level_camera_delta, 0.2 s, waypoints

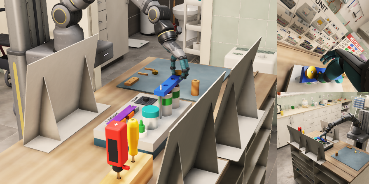R 131 508 1353, 0 100 0, 48 0 -88, 39, tips 10 15 104, 20 67 105, 5 67 105. Base. Camera 689, -1 39 92, 100 1 0

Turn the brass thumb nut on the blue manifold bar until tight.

R511500521500499500504t504494500i500501500m500500500 B500501500
